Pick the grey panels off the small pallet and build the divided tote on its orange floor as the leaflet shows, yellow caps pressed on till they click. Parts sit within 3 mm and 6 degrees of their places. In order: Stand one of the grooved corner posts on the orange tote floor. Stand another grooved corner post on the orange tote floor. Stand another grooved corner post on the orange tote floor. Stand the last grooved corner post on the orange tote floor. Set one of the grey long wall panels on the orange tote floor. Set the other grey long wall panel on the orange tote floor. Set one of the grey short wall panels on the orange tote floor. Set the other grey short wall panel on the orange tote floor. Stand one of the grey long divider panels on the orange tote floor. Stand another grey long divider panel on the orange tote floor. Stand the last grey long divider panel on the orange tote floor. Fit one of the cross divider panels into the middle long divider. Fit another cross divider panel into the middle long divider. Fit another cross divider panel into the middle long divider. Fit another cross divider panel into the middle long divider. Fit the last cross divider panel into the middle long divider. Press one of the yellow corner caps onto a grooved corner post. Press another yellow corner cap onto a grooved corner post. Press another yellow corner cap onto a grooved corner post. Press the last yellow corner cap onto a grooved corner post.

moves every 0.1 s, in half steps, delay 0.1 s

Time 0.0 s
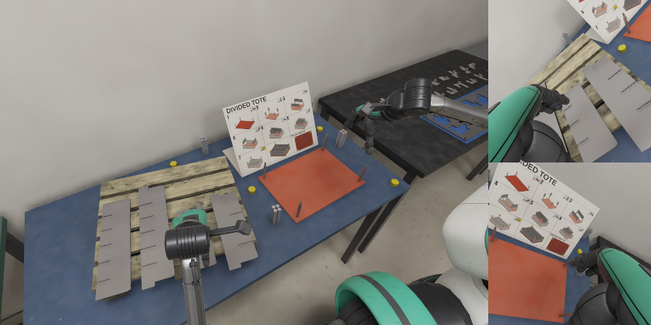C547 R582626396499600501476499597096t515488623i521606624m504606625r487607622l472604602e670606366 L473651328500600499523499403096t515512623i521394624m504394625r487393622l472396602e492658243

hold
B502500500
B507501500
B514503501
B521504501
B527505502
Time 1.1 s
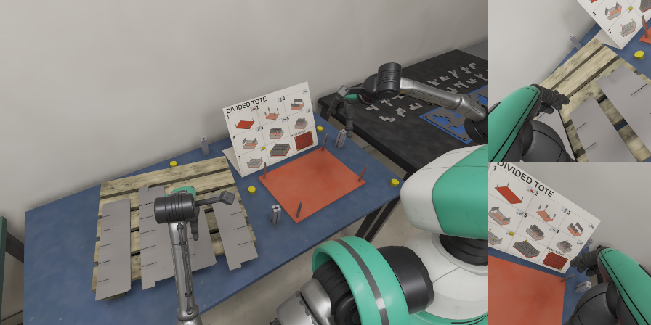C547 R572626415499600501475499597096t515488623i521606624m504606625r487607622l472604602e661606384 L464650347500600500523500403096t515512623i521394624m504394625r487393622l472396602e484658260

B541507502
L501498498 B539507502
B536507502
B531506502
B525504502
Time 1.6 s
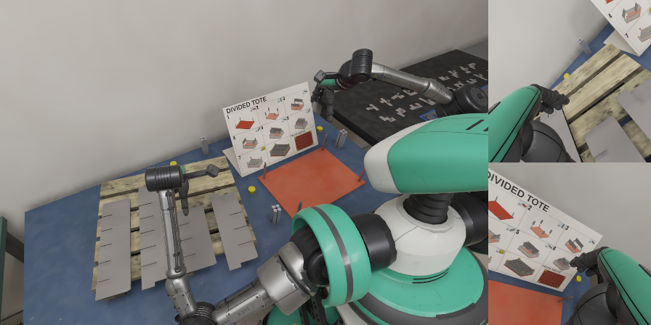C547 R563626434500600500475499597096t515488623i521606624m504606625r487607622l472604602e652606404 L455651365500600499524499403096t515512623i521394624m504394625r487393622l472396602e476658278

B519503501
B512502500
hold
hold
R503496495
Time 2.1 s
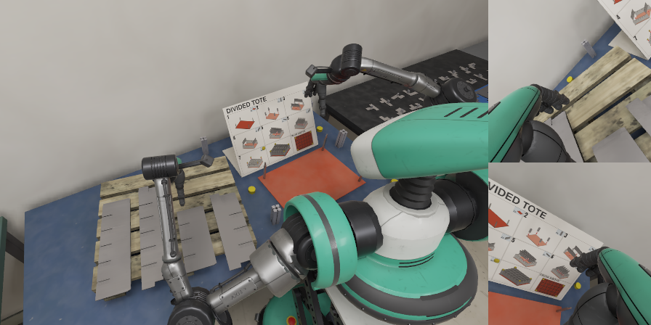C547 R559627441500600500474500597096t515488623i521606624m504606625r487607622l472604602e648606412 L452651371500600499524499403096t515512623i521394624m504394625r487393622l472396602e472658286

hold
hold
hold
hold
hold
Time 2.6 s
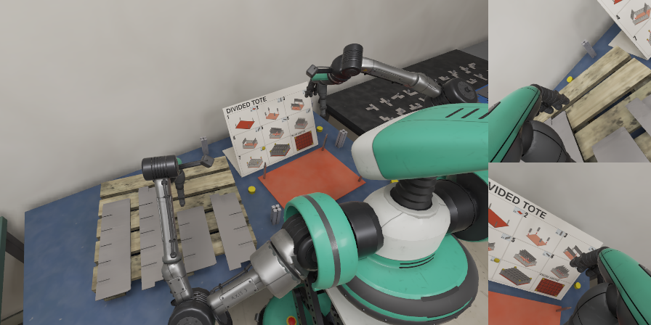C547 R560626440500600500474499597096t515488623i521606624m504606625r487607622l472604602e648606412 L452651371500600499524499403096t515512623i521394624m504394625r487393622l472396602e472658286

R501498498
R500498500 L500498500
R500498500e496506503 L500498500e494506506
Re495514504 Le491514511
R501498498e492520507 Le489520517
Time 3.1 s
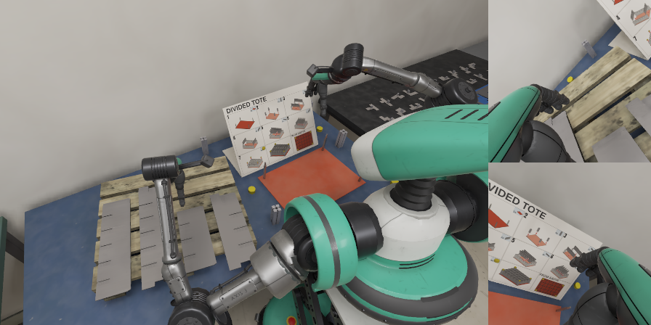C547 R560626440499600501474499597096t515488623i521606624m504606625r487607622l472604602e648606412 L452650370500600499524499403096t515512623i521394624m504394625r487393622l472396602e472658286

Re490520506 L500494500e487518520
Re489524508 Le486522522
Re489524508 Le483522523
Re486528508 L500498500e482524524
Re484530509 Le482526529
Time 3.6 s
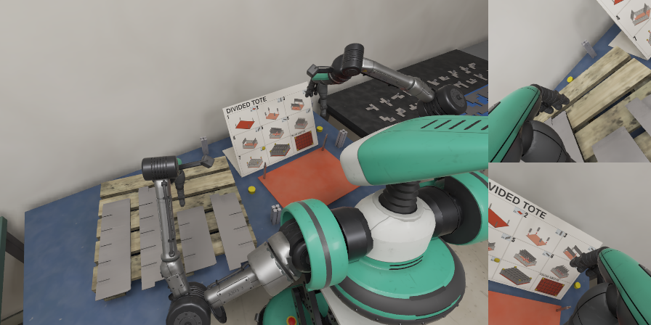C547 R560626440499600501474499597096t515488623i521606624m504606625r487607622l472604602e645612414 L452650370500600500524500403096t515512623i521394624m504394625r487393622l472396602e469664291

Re484528507 L498498499e483524527
Re484526507 L498498499e483522527
R501500498e484528507 L500502500e485522526
Re486522504 Le487518523
R500502500e489518503 Le489514519
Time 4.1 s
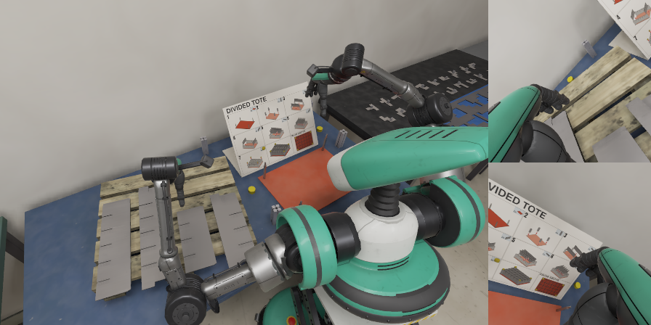C547 R560626440499600501474499597096t515488623i521606624m504606625r487607622l472604602e641619416 L452650370500600500524500403096t515512623i521394624m504394625r487393622l472396602e464670298

R500502500e491516504 L500502500
hold
hold
L501500498
hold
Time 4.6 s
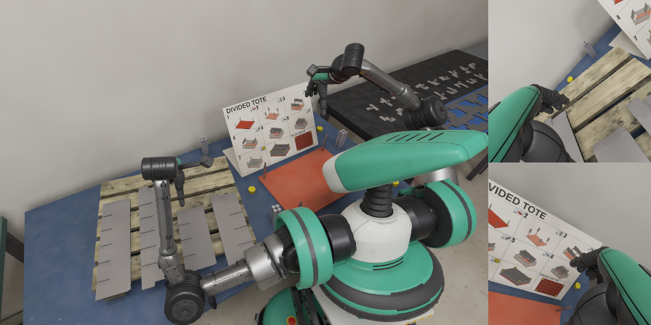C547 R560626440499600501474499597096t515488623i521606624m504606625r487607622l472604602e640622417 L452650370500600500524500403096t515512623i521394624m504394625r487393622l472396602e463672301

hold
hold
hold
Lr500504501
Li501500500m501500500r500524499l501512505
Li502500500m502500500r501557481l505543504
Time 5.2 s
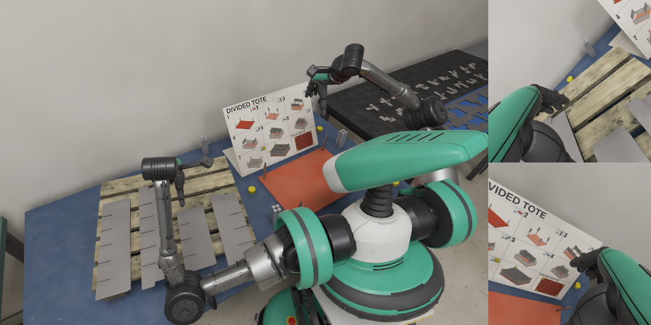C547 R560626440500600501475499597096t515488623i521606624m504606625r487607622l472604602e640622417 L452650370500600500524500403096t515512623i521394624m504394625r487394622l472396602e463672301

Li502500500r502558455l507562480
Lr503535451l505547456
Lr501509470l502519459
Ll500501478
Lr500500498l501500495
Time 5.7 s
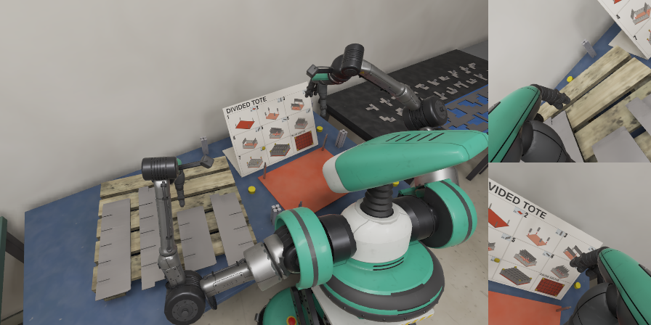C547 R560626440500600501475499597096t515488623i521606624m504606625r487607622l472604602e640622417 L452650370500600500524500403096t515512623i523394624m506394625r490460572l478462568e463672301

Lr500500498l501500498
Rr500497501 Lr500500498l501500498
Ri501500500m501500500r500476499l501488505 Lr500500498
Ri502500500m502500500r501442481l505457504 Lr500500498
Ri502500500r502442455l507438480 Ll500499499
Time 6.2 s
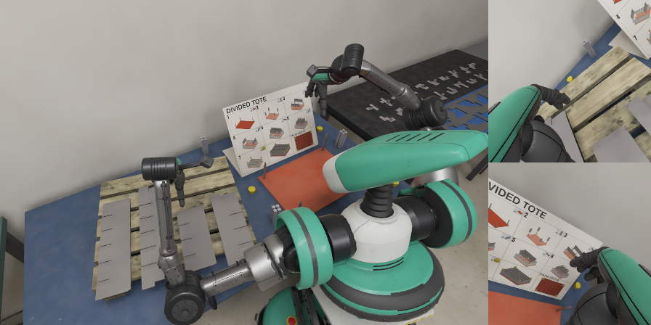C547 R560626440500600501475499597096t515488623i522605624m505606625r487588622l473595606e640622417 L452651370500600500524500403096t515512623i523394624m506394625r490461568l479462560e463672301

Rr503466451l505453456
Rr501491470l502481459 Lr500499499
Rl500499478
Rr500500498l501500495
Rr500500498l501500498
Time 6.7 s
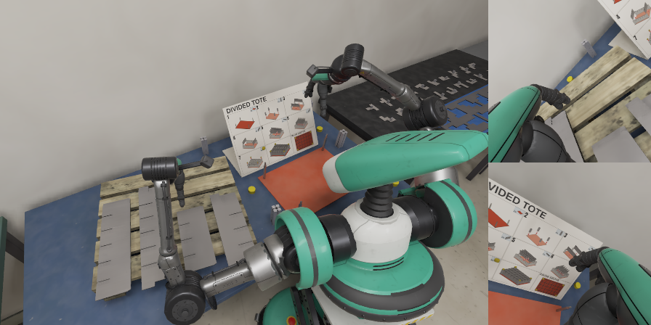C547 R560626440500600501475499597096t515488623i523606624m506606625r490539570l478538562e640622417 L452651370500600500524500403096t515512623i523394624m506394625r490460566l479461559e463672301

Rr500500498l501500498 L500498500
Rr500500498 L498496503503498499500
Rr500500498 L495492509508496498500
Rl500501499 L491488511511494497500e497506510
L490486515514492496500e497508510
Rr500501499 L487482520516492495500e496508516
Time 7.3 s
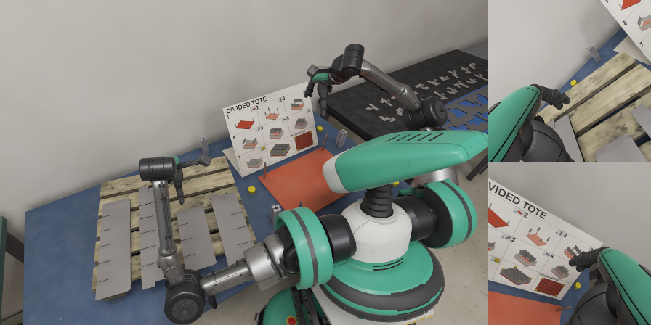C547 R560626440499600501475499597096t515488623i523606624m506606625r490539567l479539559e640622417 L451649372502600505527504404096t515512623i523394624m506394625r490460566l479461559e463672301

L483476523520490493500e497506514
L482472524523488492500e497506514
L480470528525488491500e497508514
L476464530528486490500e497508519
L475458532531486490500e496508520
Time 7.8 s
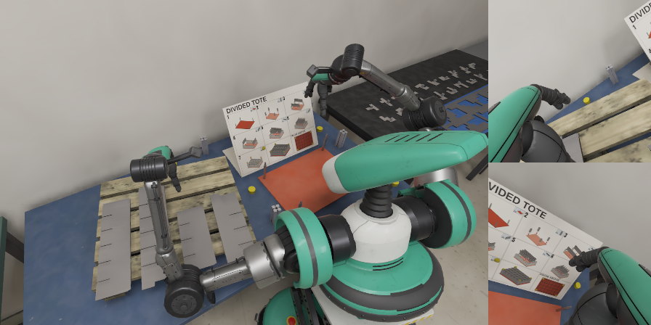C547 R560626440500600501475499597096t515488623i523606624m506606625r490540566l479539559e639623417 L446642380507597524538520410096t515512623i523394624m506394625r490460566l479461559e462674305

L473456533532486488500e495508525
L473460536531488485500e495508525
L473462540528490486500e495506529
L477474546524494486500e495508534
L481486556519498486500e496508537
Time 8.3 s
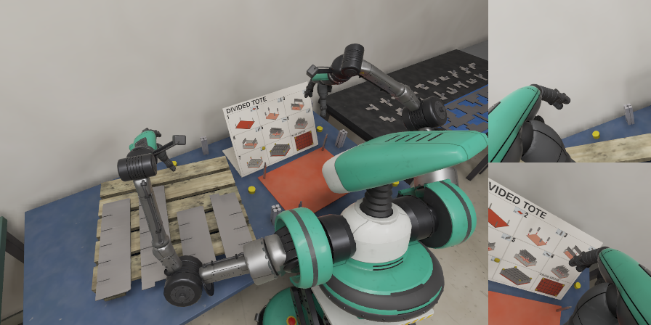C547 R560626440500600501475499597096t515488623i523606624m506606625r490540566l479539559e639622417 L439631390515586549550536422096t515512623i523394624m506394625r490460566l479461559e460675312

L489506565510504485500e496508537
L499522572502508488500e497506539
L507536577496512491500e497506542
L515540579492514493500e499504543
L523544579491516495500e498502545
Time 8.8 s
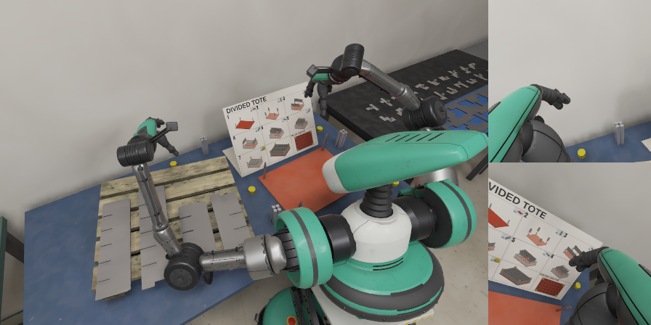C547 R560626440500600501475499597096t515488623i523606624m506606625r490540566l479539559e639622417 L438635407526582551550533420096t515512623i523394624m506394625r490460566l479461559e459676321

L527546583490516494500e500500546
L528548589489516496500e500496546
L530546590488516498500e500490546
L532542582488516500500e501488544
L536536575489514503500e503484540
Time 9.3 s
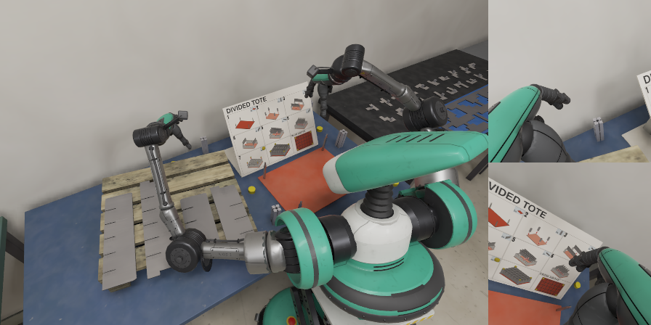C547 R560626440500600501475499597096t515488623i523606624m506606625r490540566l479539559e640623417 L446647426535586538539523411096t515512623i523394624m506394625r490460566l479461559e459674332

L537532569488512505500e503480536
L535530561489510508500e502476533
L532528554489510508500e503476531
L527524549490508510500e503472531
L524524543489506512500e503470527
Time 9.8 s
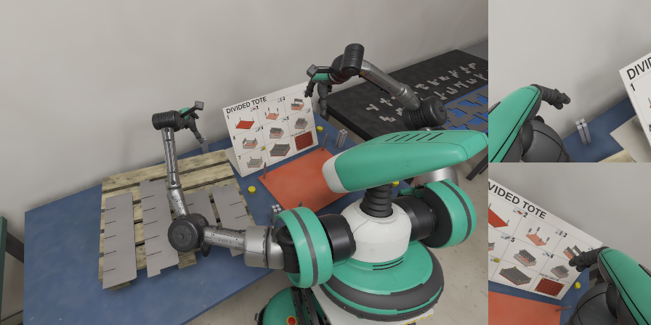C547 R560626440500600501475499597096t515488623i523606624m506606625r490540566l479539559e640622417 L454655442534591524529514405096t515512623i523394624m506394625r490460566l479461559e460669343

L520522538489506512500e504470523
L514518533490504510500e504470521
L510516528491502511500e504472518
L505514523492502514500e504472514
L501514519492500514500e503472511
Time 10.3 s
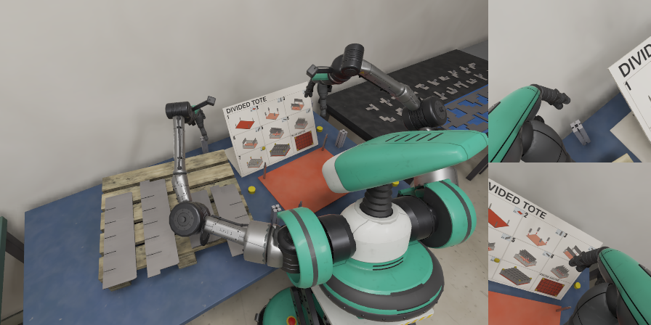C547 R560626440500600501475499597096t515488623i523606624m506606625r490540566l479539559e639622417 L457661450525596514524508403096t515512623i523394624m506394625r490460566l479461559e461661349

L498508515493500512500e504474509
L496508511492500510500e505478512
L495506509495500509500e503480504
L493504508495498509500e503484506
L493502505496498507500e503486504
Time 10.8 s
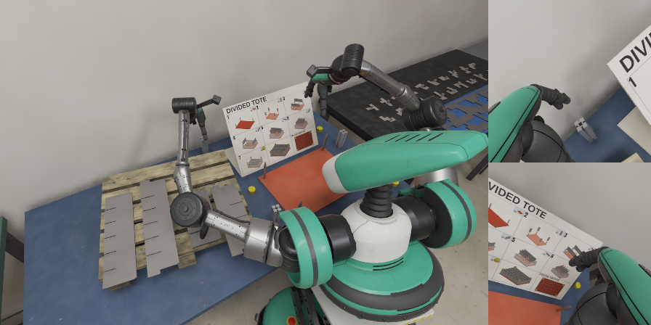C547 R560626440500600501475499597096t515488623i523606624m506606625r490540566l479539559e640622417 L456664453516598508524504403096t515512623i523394624m506394625r490460566l479461559e462655352

L494500503496498507500e503488506
Le501492498
L497500501
L498500499499500502500
hold
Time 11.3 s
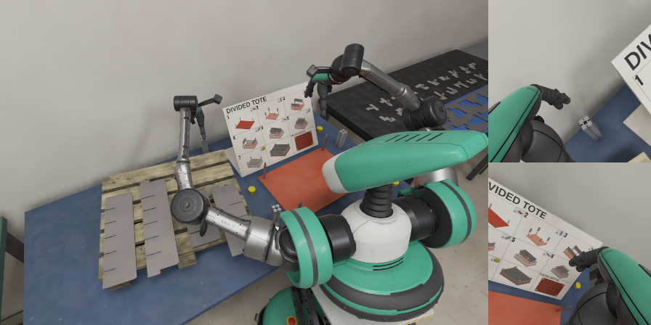C547 R560626440500600501475499597096t515488623i523606624m506606625r490540566l479539559e639622417 L454664454512599506525503403096t515512623i523394624m506394625r490460566l479461559e463652352

hold
hold
R529524523500496500500t500505501i500491501m500494500e547502498 L501526519501500498500t500495501i500509501m500506500
R558550548502492501500t500511501i500486501m500489500e589510497 L500552537t500489501i500514501m500511500
R577566563502492501500t500511501i500487500m500488500e601528499 L503566548501500498500t500489501i500513500m500512500
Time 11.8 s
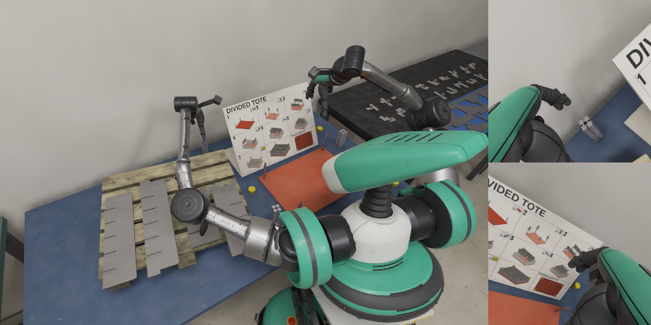C547 R563629443500600501473499596095t515491624i523599625m506602625r490540566l479539559e642622417 L454667456513599506525502403095t515509624i523401625m506398625r490460566l479461559e463652353

R575566562500492500500t500512500i501489500m500488500 L503564548501500498500t500488500i501511500m500512500
R573564559500492500500t500512500i501488500m500488500 L500564546t500488500i501512500m500512500
R571564558502492501500t500512500i500489500m500488500 L500560541501498498500t500488500i500511500m500512500
R573564559502492501500t500511500i500495500m500490500 L502538526t500489500i500505500m500510500
R573564559500490500500t500504500i500497500m500495500 Lt500496500i500503500m500505500
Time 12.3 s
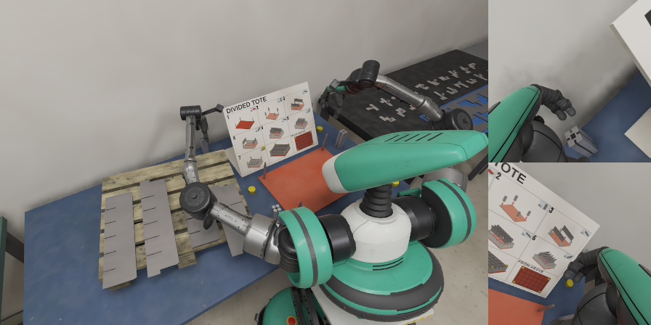C547 R582647458499600502466498594055t515511624i524579625m506582625r490540566l479539559e665633417 L454683468514599506525502403055t515489624i524421625m506418625r490460566l479461559e466657361

R573564559500490500500t500503500m500497500 Lt500497500m500503500
R573564559502492501500t500502500i500497500r500500499 Lt500498500i500503500
R571564558502492501500t500511499i499493500m500494499r500500497l500500498 Lt500489499i499507500m500506499r500500497l500500498
R568566554502492501500t500502500i500499500m500498500r500500499l500500501 Lt500498500i500501500m500501500r500500499l500500501
R560570549502494501500t500498500i500503500m501501500r500500501l500500501 Lt500502500i500497500l500500501
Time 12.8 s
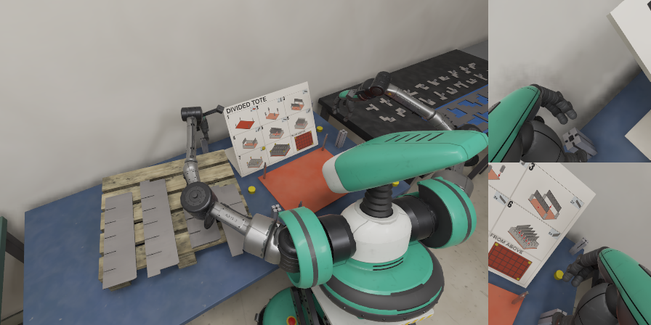C547 R601663474499600502458497591040t515520624i523574625m506575625r490540565l479539558e680646412 L454684468513599506525503403040t515480624i523426625m506425625r490460565l479461558e467658362

R552572542502494501500 Lr500500501
R536578529i500502500 Li500498500r500500501
R523578517
R510552506501498498500
R503518502
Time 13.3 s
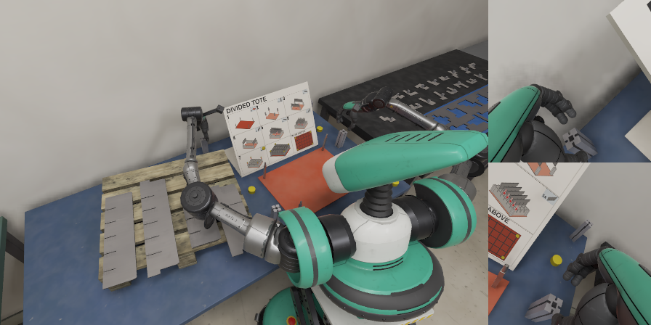C547 R611683482498600503455497589047t515516624i524578625m507578625r490540566l478539560e687655407 L454684468514599506525503403047t515484624i524422625m506423625r490460566l479461560e467658362

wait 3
L500500500
hold
R500498500
hold
R500498500
hold
hold
R501520498500498500500 L487518499500490500500
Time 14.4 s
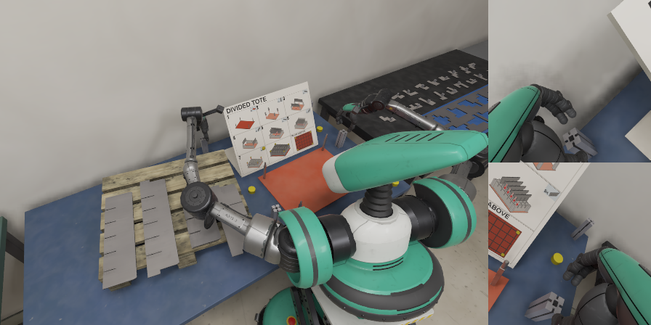C547 R611683482499600503454497589047t515516624i524578625m507578625r490540566l478539560e688655407 L454684468514599506525503403047t515484624i524422625m506423625r490460566l479461560e467658362

R499542497499496502500 L474538502500482500500
R499556497499496502500 L478554502500484500500
R500554500t500503500i500497500m500497500 L493556501t500497500i500503500m501502500
R501544498t500504500i500498500m500498500r500500499 L501550498t500496500i500502500
R501530498t500508499i500496499m499496499r500500498l500500498 L501538498t500492499i500504499m500504499r500500498l500500498e497508494
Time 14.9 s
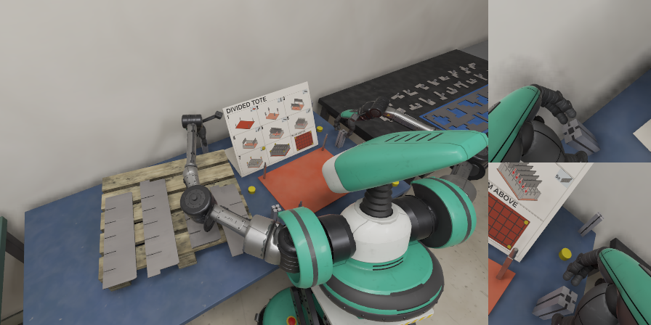C547 R611693482498600503452497588046t515516624i524577625m507577625r490540566l478539560e689659406 L450693468513599507534503406046t515484624i524423625m506423625r490460566l479461560e466662360

R501516498t500501500i500499500m500499500r500501500l501500500 L498520499t500499500i500501500m500501500r500500499l501500500
Rr500500501 Lr500500501
R500500500l500500501 Lr500500501l500500501
Rt500502500i500498500m500498500 Lt500498500i500502500m500503500
Rt500504500i500495500m500495500 Lt500495500i500505500m500505500
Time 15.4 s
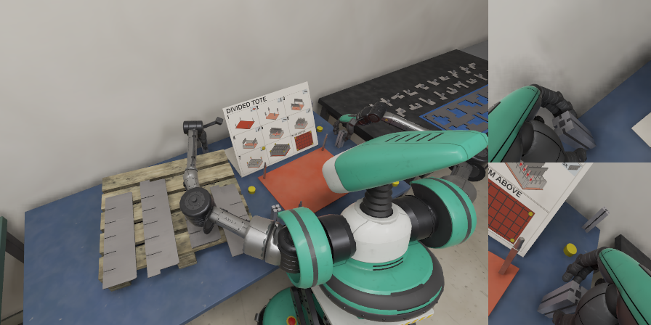C547 R611697482498600503452496588040t515520624i524575625m507575625r490540566l479539560e689660406 L450699468512599507534503406040t515480624i524425625m507426625r490460566l479461560e466663360

Rt500504500i500495500 Li500505500m500505500
Rt500504500i500495500m500495500 Lt500496500i500505500m500505500
Rt500504500i500495500m500495500 Lt500497500i500505500m500505500
Ri500495500m500495500 Lt500497500i500505500m500505500
Rt500504500i500495500m500495500 Lt500496500i500505500m500505500
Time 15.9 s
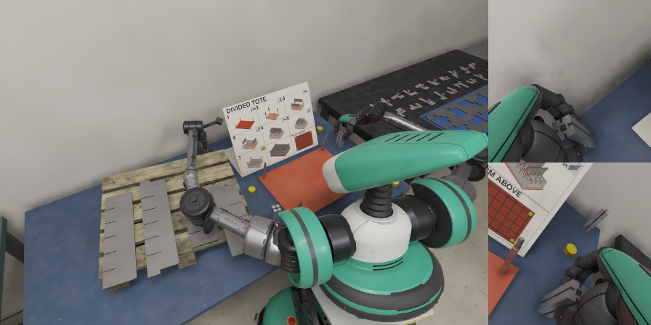C547 R611697482498600503452497588026t515525624i524567625m507567625r490540566l478539560e689660406 L450699468512599507534503406026t515474624i524433625m507434625r490460566l478461560e466663360

Rt500501500i500495500m500495500 Lt500499500i500505500m500501500
Ri500499500m500499500 Lt500498499i500501499m500501499
Rt500506499i500499499m500499499r500500499 Lt500493498i499502499m500503498r500500499l501500499
Rt501511498i499497499m499498499r500500497l501500497 Lt501488497i499504498m499505498r500500497l501500497
Rt501513497i499495499m499496498 Lm499506498
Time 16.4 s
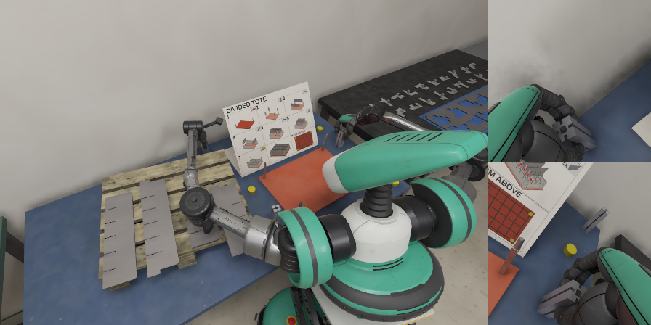C547 R611697482498600503452497588023t515526625i524564625m507564625r490540566l478539560e689660406 L450699468512599507534503406023t515473624i524435625m507435625r490460565l479461559e466663360

Rm500495498r500500497 Li499505499r500500497l501500497
Rt501512497i499493498m500493498r500500497l501500498 Lr500500497
Rr500500497l501500498 Lr500500497l500500498
Rr500500497l500500498 Lr500500497l500500498
Rm500494498r500500497l500500498
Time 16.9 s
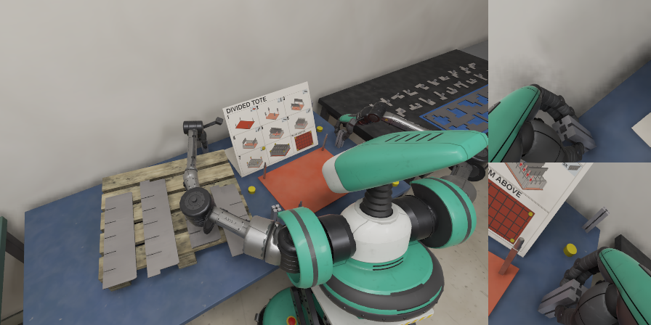C547 R611697482498600503452497588021t515527624i523564625m506563625r490540561l479539555e689660406 L450699468512599507534503406022t515473624i523436625m506436625r490460560l479461555e466663360

Lr500499497l500499498
Rr500501498l500501498
hold
Lt500490498r500499499l500499498
Rr500501499l500501499
hold
Lr499499499l500499500
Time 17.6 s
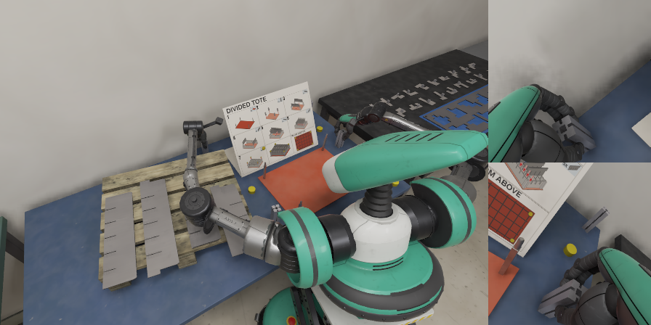C547 R611697482498600503452497588021t515527624i523564625m507563625r490541557l478541552e689660406 L450699468512599507534503406022t515472624i523436625m506436625r490459557l478459551e466663360

Rr499501499l500501499
R501476498 L500474500
R500432500 L500434500
R500396500 L500398500
R501384498 L499386497
R497390496e481464514 L503392495
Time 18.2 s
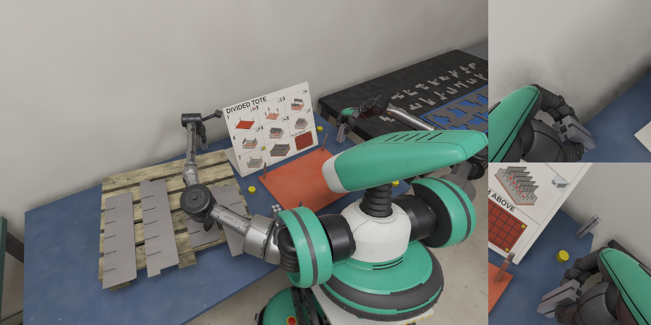C547 R611686482498600503452496588021t515527624i523564625m507563625r490542556l478542551e688657407 L450688468513599508534503406022t515473624i523436625m506436625r490458556l478458551e466659361

R490400494e478462515 L506398494
R471420486501498498500e475466516 L518410485499498502500
R449442476500496500500 L533424470499496502500
R431468468500496500500 L551442453500494500500e481482460
R419490464500496500500 L565456440500494500500
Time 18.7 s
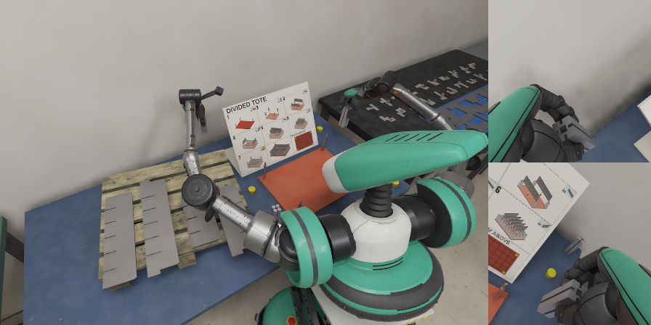C547 R605664479498600503451496587021t515527624i523564625m507563625r490542556l478542551e682649411 L454664465512599507535503407022t515473624i523436625m506436625r490458556l478458551e468650363

R425512466500496500500 L574466433500494500500
R446530474500496500500 L576468432500494500500
R469532485 L579470432498494499500
R490518494 L580474434498494499500
L581480437498494499500
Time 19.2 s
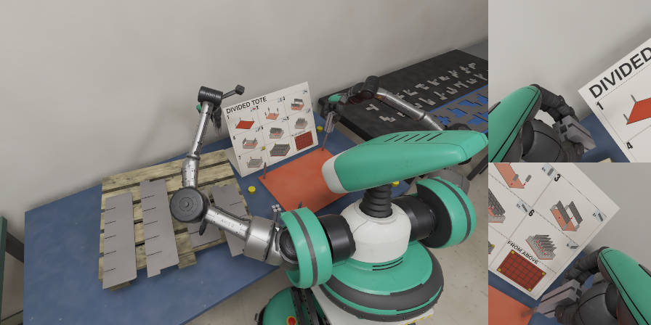C547 R589667473498600503448497585021t515527624i523564625m507563625r490542556l478542551e676648415 L472654450512599509541504409022t515473624i523436625m506436625r490458556l478458551e462649351

L582488443498494499500e496488479
L584496448498494499500
L587504454500494500500
L589518463499494497500m500504499r500499500
L591530472499494497500
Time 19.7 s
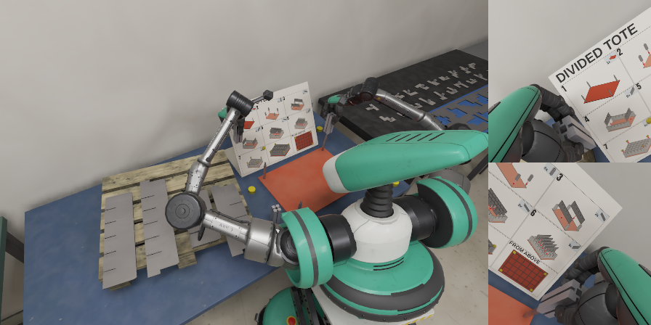C547 R589667472498600503448497585021t515527624i523564625m507563625r490542556l478542551e676648415 L493652436511599510546504411022t515473624i523436625m506436625r490458556l478458551e461647346

L590542479498494499500
L586546481498494499500
L572550485e511498526
L550554491500498500500
L528546495500498500500
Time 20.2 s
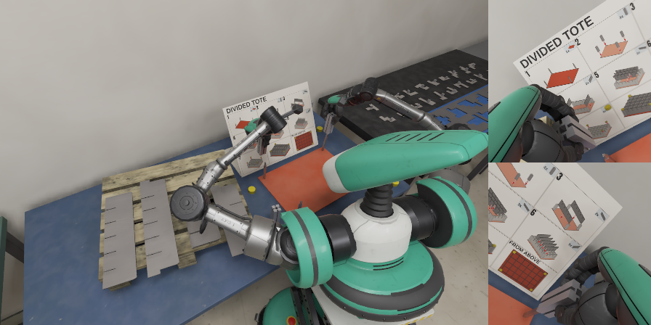C547 R589668472498600503448497585021t515527624i523564625m507563625r490542556l478542551e676648415 L515662431511599510551503414022t515472624i523436625m506435625r490457556l478458551e463647352

hold
L504504497
hold
hold
hold
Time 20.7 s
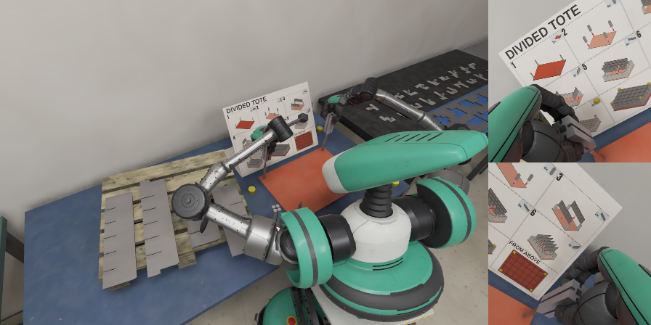C547 R589667472498600503448497585021t515527624i523564625m507563625r490542556l478542551e676648415 L519668430511599510552503415022t515472624i523436625m506435625r490457556l478458551e464648353

R501508498503500499500 L497506498494496499500
R502516497506498501500 L496512495488494500500
R502522497 L496510495490494501500
R502520497
R501520498
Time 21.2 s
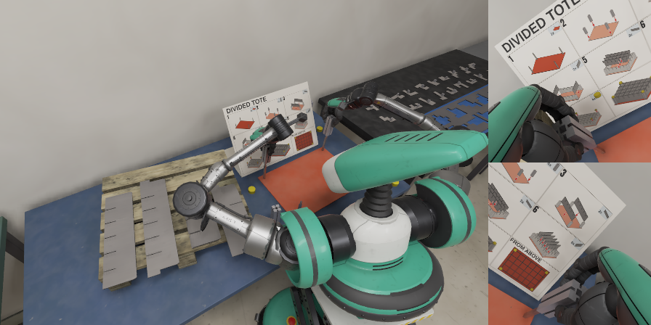C547 R589671472497600505447494585021t515527624i523564625m507563625r490542556l478542551e677650415 L518670429510599505555499416022t515472624i523436625m506435625r490457556l478458551e464648355

R501522498
R500526500
R500526500
R501516498
hold
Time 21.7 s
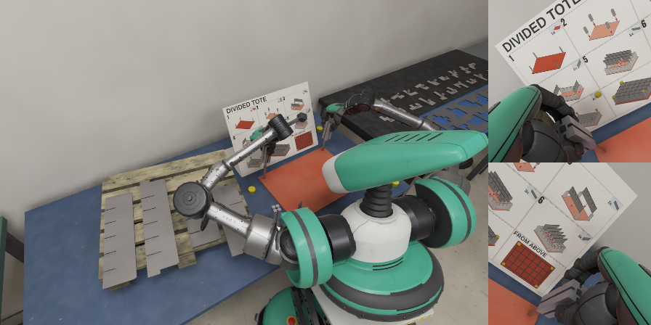C547 R589678472498600505447494585021t515527624i523564625m507563625r490542556l478542551e679652414 L518670429510599505555499416022t515472624i523436625m506435625r490457556l478458551e464648355

hold
R498498499
R500502500 L500500500
R500520500 L499508502499502497500
R500540500t500512497m499494497r500501500 L496516503498502492500
R500552500 L497522501
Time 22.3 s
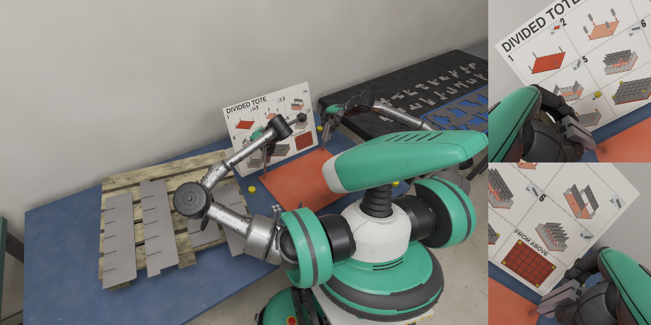C547 R589679472498600505447494585021t515527624i523564625m507563625r490542556l478542551e679653414 L518671430511599505554498416022t515472624i523436625m506435625r490457556l478458551e464649355

R500554500 L498524499
R501552498 L501526498
R501548498 L500526500
R500536500 L500518500
R500524500
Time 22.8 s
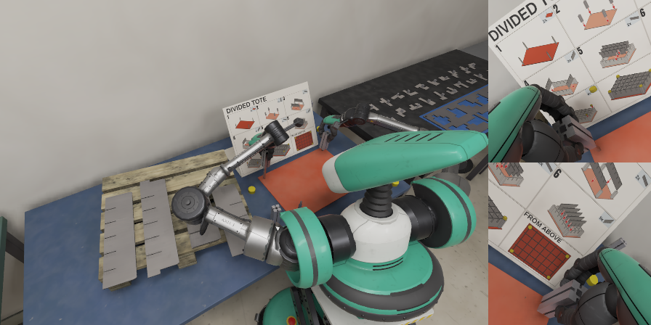C547 R589693472497600505447494585021t515527624i523563625m506563625r490543556l478542551e681658413 L518678430514599504554496416022t515472624i523436625m506435625r490457556l478458551e463652353

L501498498
R501502498i500495499
hold
hold
L500520500
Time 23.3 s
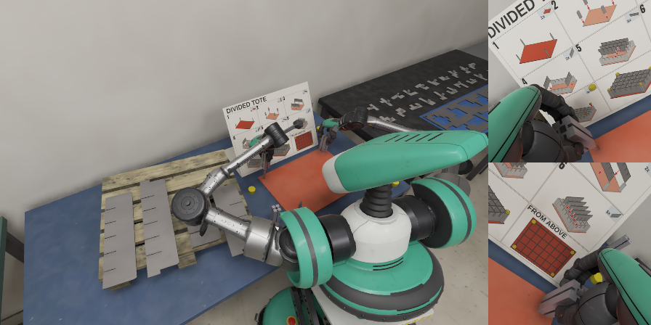C547 R589696472497600505447494585021t515527624i524563626m506563625r490543556l478542551e681659413 L518679430514599504554496416022t515472624i523436625m506435625r490457556l478458551e463652353

L500542500498502499500
R500502500 L500554500
L500552500499500497500
L501552498e495512488
L501548498
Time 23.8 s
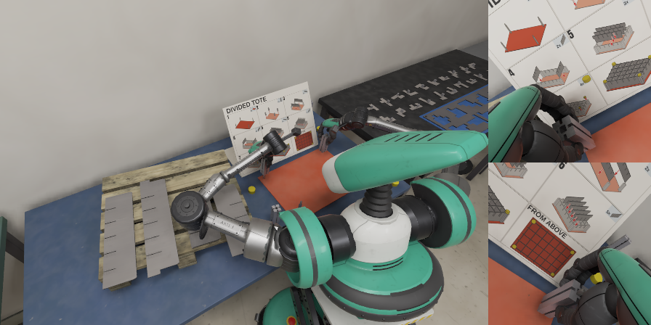C547 R589696472497600505447494585021t515527624i524563626m506563625r490543556l478542551e681659413 L518689430514599503554495416022t514472624i523436625m506435625r490457556l478458551e462656351

L503536499
L503524499t500491498i500506498m500506498
hold
hold
hold
